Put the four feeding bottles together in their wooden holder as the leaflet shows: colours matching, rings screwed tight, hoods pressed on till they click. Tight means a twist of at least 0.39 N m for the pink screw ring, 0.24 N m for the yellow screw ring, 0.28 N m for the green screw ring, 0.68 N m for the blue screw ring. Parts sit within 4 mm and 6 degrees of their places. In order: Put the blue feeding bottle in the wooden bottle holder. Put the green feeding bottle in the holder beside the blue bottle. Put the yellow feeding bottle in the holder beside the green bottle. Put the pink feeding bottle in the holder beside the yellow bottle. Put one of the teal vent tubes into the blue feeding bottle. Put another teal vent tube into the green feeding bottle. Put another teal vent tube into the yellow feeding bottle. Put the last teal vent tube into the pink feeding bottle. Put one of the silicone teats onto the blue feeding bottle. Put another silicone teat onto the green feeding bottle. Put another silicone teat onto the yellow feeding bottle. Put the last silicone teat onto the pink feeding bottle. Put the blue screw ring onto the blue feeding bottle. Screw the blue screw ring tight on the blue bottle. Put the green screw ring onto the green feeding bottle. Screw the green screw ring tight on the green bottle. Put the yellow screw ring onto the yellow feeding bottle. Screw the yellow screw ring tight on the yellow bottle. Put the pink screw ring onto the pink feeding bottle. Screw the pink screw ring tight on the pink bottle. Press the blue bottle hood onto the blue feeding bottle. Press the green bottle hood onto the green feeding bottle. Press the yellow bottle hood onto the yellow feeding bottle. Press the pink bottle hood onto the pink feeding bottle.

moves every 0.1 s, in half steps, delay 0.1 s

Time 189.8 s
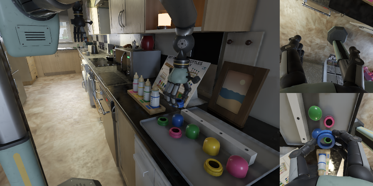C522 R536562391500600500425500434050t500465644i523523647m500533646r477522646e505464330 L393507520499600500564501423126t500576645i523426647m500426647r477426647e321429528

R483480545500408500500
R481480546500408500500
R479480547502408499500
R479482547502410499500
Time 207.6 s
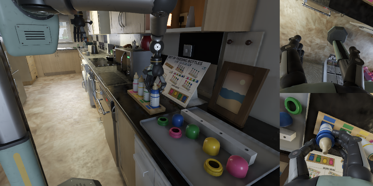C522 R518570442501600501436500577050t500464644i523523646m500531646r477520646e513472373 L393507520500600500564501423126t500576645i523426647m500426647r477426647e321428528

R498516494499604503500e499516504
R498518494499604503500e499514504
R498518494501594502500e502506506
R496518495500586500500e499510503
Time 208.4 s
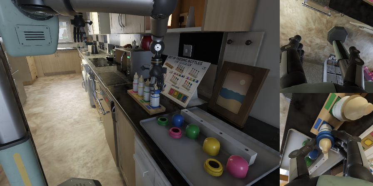C522 R518570442500600501551499586049t500464644i523520645m500530646r477521646e513474373 L393507520500600500564500423126t500576645i523426647m500426647r477426647e321429528

R498516492498530501500
R499514492499520503500
R499514492499514503500
R499514492499514503500
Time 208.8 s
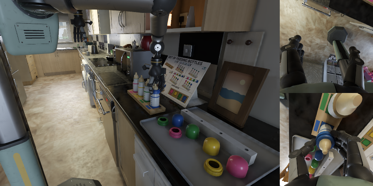C522 R518570442500600501562499579049t500464644i523519645m500530646r477522646e513473373 L393507520500600500564500423126t500576645i523426647m500426647r477426647e321428528

R499514492498512501500
R499514492498512501500
hold
hold
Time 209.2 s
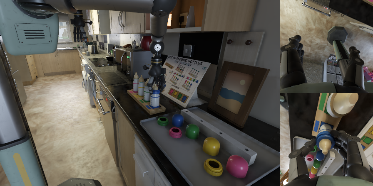C522 R518570442501600501565499576049t500464644i523519645m500530646r477522646e513473373 L393507520500600500564500423126t500576645i523426647m500426647r477426647e321428528

hold
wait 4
R499518490
R499520490499506503500
R499520490499512503500
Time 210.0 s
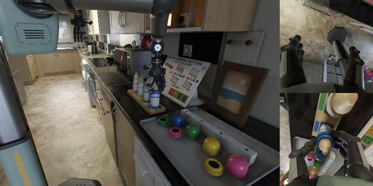C522 R518570442501600501566499575049t500464644i523519645m500530646r477522646e513473373 L393507520500600500564500423126t500576645i523426647m500426647r477426647e321428528

R499520490499516503500
R499520490499514503500
hold
hold
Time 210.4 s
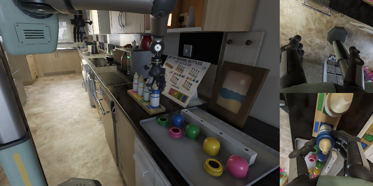C522 R518570442500600501570499572048t500464644i523519645m500530646r477522646e513473372 L393507520500600500564500423126t500576645i523426647m500426647r477426647e321428528

R499510490t500521495i500492498m500491499r500488497
R499500492t500507499i500497499m500497499r500496499
R499500492t500499500i500500499m500499500r500499500
Ri500500499m500501500r500501500
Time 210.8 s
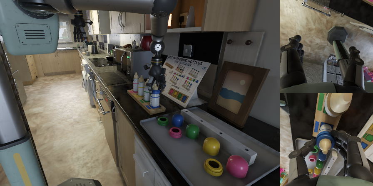C522 R518570442500600501570500571051t500463644i523520645m500531646r477523647e513473372 L393507520499600500564500423126t500576645i523426647m500426647r477426647e321428528

R498500492t500499500i500501500
R498498492m500501500
Rt500497500i500504501m500503500r500502500
Rt500493500i500511501m500507500r500508500
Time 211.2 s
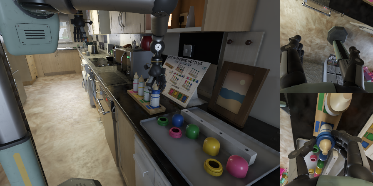C522 R518569441500600500571500570054t500462644i523520645m500533646r477526647e513473372 L393507520499600500564501423126t500576645i523426647m500426647r477426647e321428528

Rt500493500i500519501m500509500r500514499
Rt500496500i500523500m500506500r500515499
Ri500512501m500501501r500508500
Rt500501500i500503500
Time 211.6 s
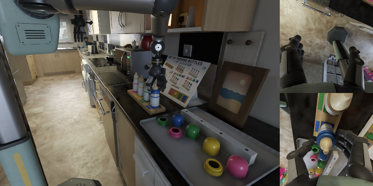C522 R518570441499600500572500570067t500456644i523541646m500540646r477540646e513473372 L393507520499600500564501423126t500576645i523426647m500426647r477426647e321428528

Rt500502501
Rt500503501i500498500m500499500r500499500
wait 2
Rt500501500
hold
R498486501e501486508
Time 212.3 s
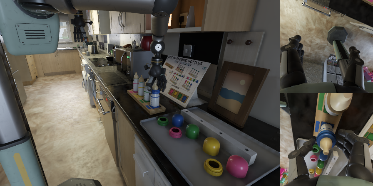C522 R518570441499600500571500570062t500459645i523539646m500539647r477539647e513473372 L393507520499600500564501423126t500576645i523426647m500426647r477426647e321428528

R498462501e502456508
R498440501e501436502
R497428499e496430506
R501432485500494500500e495440491
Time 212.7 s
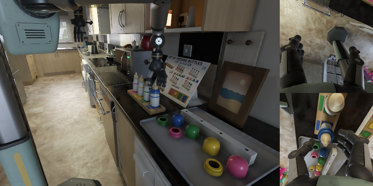C522 R518559441500600500571500570062t500459645i523539646m500539647r477539647e513461372 L393507520499600500564501423126t500576645i523426647m500426647r477426647e321428528

R507444462500484500500e497458465
R509466443500464500500e499480450
R513486435500436500500e497488446
R513500437500416500500e497494451
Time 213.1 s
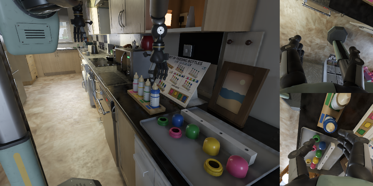C522 R520551431500600500549500587062t500459645i523539646m500539647r477539647e512455361 L393507520499600500564500423126t500576645i523426647m500426647r477426647e321428528

R509508444500412500500e496496461
R508516451500410500500e496498468
R507518458500410500500
R506520460500410500500
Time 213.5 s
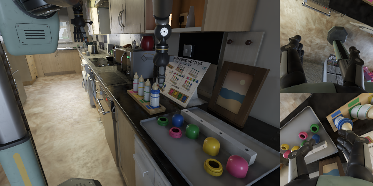C522 R522554420500600500484500599062t500459645i523539646m500539647r477539647e511454353 L393507520499600500564501423126t500576645i523426647m500426647r477426647e321428528

R505522465500410500500
R505528465499408498500
R504530467501410497500
R503532472500410500500e500520481
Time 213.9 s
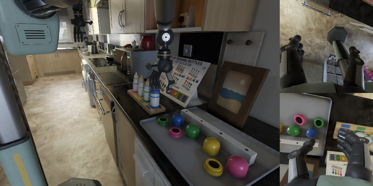C522 R523560413500600500425500566062t500459645i523539646m500539647r477539647e510456347 L393507520499600500564501423126t500576645i523426647m500426647r477426647e321428528

R504534473500410500500e501524489
R503538476500410500500e501522489
R503540478499412498500e501528489
R502544480499410498500e501532491
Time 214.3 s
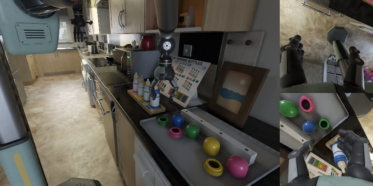C522 R524568408500600500400500505062t500459645i523539646m500539647r477539647e510462344 L393507520499600500564501423126t500576645i523426647m500426647r477426647e321428529

R502552480500410500500e501540491
R501556485500422500500
R500562487500438500500
R499556492502458499500
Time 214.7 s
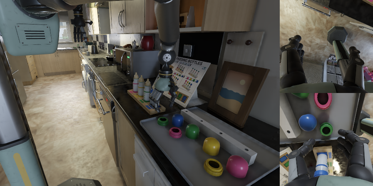C522 R525581405500600500414500448062t500459645i523539646m500539647r477539647e510469345 L393507520499600500564501423126t500576645i523426647m500426647r477426647e321428528

R498544494501482497500
R499526496
R499510498
hold
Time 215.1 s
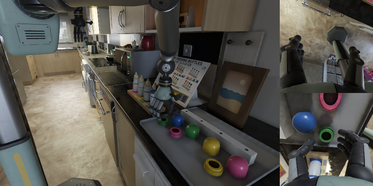C522 R525588405501600500419501442062t500459645i523539646m500539647r477539647e511472346 L393507520499600500564501423126t500576645i523426647m500426647r477426647e321428528

R497498499
hold
R497498499
hold
R497510499
R499528498499500503500
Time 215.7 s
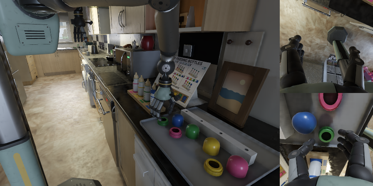C522 R525589405501600500419501442062t500459645i523539646m500539647r477539647e511472346 L393507520499600500564501423126t500576645i523426647m500426647r477426647e321428528

R501538497e501530516
R499534498e499534509
R497524497
R499510498
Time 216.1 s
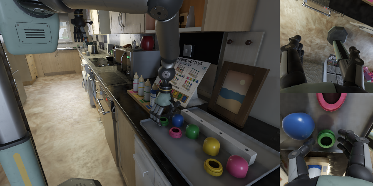C522 R525596405499600499419499442062t500459645i523539646m500539647r477539647e511478348 L393507520499600500564501423126t500576645i523426647m500426647r477426647e321428529

hold
hold
hold
R497498499
hold
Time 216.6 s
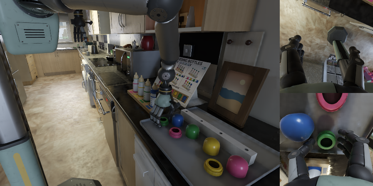C522 R525596405499600500419499442062t500459645i523539646m500539647r477539647e511478348 L393507520499600500564501423126t500576645i523426647m500426647r477426647e321428529

hold
R498498501t500502500i500498500m500498500r500498500
R498498501501502497500t500505500i500495500m500495500r500495500
hold
Rt500505500i500495500m500495500r500495500
